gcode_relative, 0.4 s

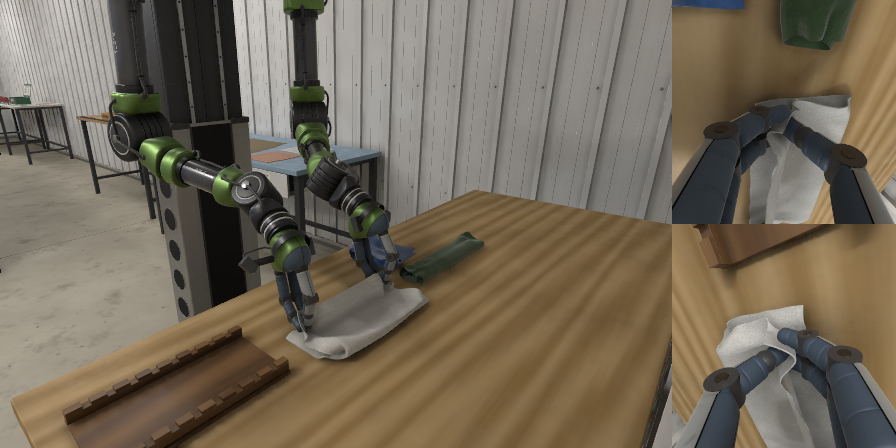R 514 -202 889, 39 -8 -92, -90 17 -40, 0, tips 0 -2 145, 12 3 147, -12 4 147. L 513 12 889, 40 -4 -91, 91 7 40, 0, tips 0 3 145, 12 -3 146, -12 -6 148. Base. Camera 974 -609 1279, -65 68 -34, 73 69 -1

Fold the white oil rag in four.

T1 G91 G1 X-0.9 Y-0.1 Z-1.3 A0.2 B-0.1 C0.0 S0.0
T2 G91 G1 X-0.7 Y0.1 Z-1.5 A0.0 B0.0 C0.0 S0.3
